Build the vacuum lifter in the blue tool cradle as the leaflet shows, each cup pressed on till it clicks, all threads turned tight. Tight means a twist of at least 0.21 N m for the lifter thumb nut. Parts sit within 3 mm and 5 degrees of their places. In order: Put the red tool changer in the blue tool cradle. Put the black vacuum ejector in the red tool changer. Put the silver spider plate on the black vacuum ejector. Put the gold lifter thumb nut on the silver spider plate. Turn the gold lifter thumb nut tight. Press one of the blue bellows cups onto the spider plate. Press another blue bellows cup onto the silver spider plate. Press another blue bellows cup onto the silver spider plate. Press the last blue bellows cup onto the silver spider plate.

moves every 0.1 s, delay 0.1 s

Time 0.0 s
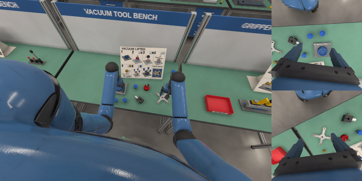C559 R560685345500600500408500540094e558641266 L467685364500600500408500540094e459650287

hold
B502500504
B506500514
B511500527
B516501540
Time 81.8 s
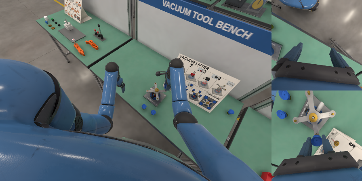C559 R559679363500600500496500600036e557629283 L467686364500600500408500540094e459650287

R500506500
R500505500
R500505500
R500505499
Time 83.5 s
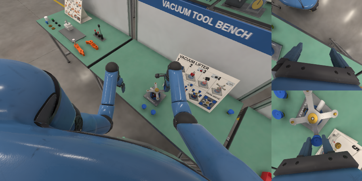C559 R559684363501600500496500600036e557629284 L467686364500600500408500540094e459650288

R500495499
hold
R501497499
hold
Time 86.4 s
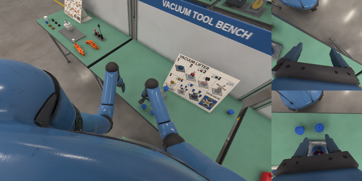C559 R523695338500600500413500549056e545643262 L467686364500600500408500540094e459650288

R491511495500489500500
R495505498500494501500
R498501499
R499500500
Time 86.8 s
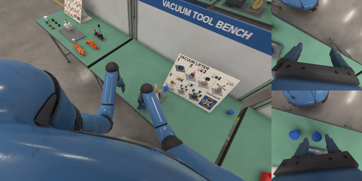C559 R518700335500600500405500530056e543643260 L467686364500600500408500540094e459650287

hold
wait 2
R501503500
R500507500
R500511500
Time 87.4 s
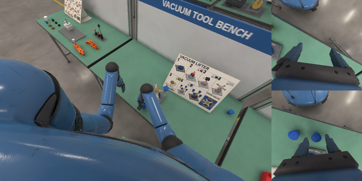C559 R518701335500600500405500530056e543643260 L467686364500600500408500540094e459650287

R500512500
R500509500
R500505500500500500460
R500502500500500500460
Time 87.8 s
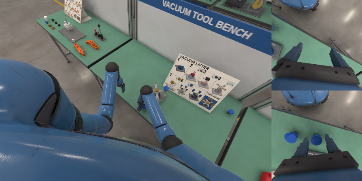C559 R518706335500600500405500530056e543643260 L467686364500600500408500540094e459650287

R500501500500500500460
hold
hold
R500500500501500500460
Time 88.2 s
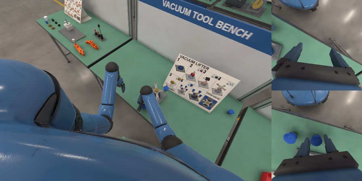C559 R518707336500600499405500530040e543643260 L467686364500600500408500540094e459650287

hold
hold
hold
R500493500
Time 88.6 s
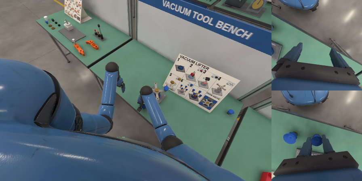C559 R518707336500600500405500530036e543643260 L467686364500600500408500540094e459650288

R501485502499499500500
R503474511499495500500
R506464520499492500500
R508460527499489500500
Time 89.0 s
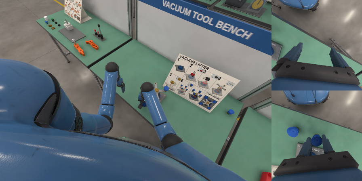C559 R519698339500600500403500525036e543642262 L467686364500600500408500540094e459650288

R509462530500488500500
R510464532500487500500
R510468532500487499500
R509480529501489499500
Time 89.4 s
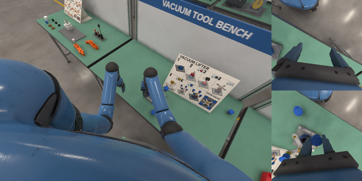C559 R523682352500600499400500507036e542635274 L467686364500600500408500540094e459650287

R506492523501492500500
R504498515501495500500
R502500508
R501501503
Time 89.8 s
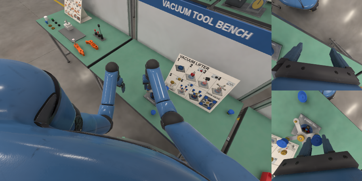C559 R526678361500600500400500496036e542627283 L467686364500600500408500540094e459650287

hold
hold
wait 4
R499502500
R498504500
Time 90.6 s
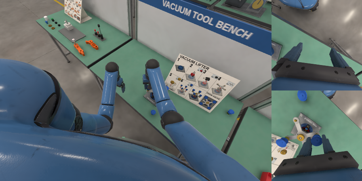C559 R526679362500600500400500496036e542627284 L467686364500600500408500540094e459650287

R499504500
R500505500
R500506499
R500505499
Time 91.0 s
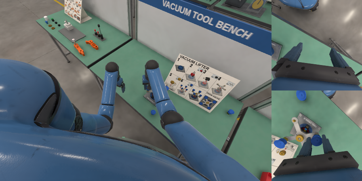C559 R525681362500600500400500496036e542627284 L467686364500600500408500540094e459650287

R500505500
R500505500
R500506500
R501507500
